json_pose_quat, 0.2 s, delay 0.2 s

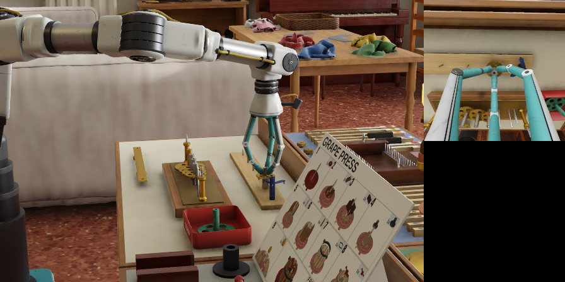R 693 -324 68, 0 0 -100, -60 -80 1, 9, tips 0 -11 199, 9 5 200, -10 6 200. Camera 84 -1965 616, 26 93 -26, 96 -28 -2
{"arm": {"position": [0.693, -0.324, 0.068], "rotation": [0.002, 0.948, -0.319, -0.001], "gripper": 0.009, "thumb": [0.000, -0.011, 0.199], "index": [0.009, 0.005, 0.200], "middle": [-0.010, 0.006, 0.200]}}

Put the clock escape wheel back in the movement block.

{"arm": {"position": [0.692, -0.324, 0.100], "gripper": 0.000, "thumb": [0.000, -0.008, 0.198], "index": [-0.001, 0.000, 0.196], "middle": [-0.001, 0.002, 0.197]}}
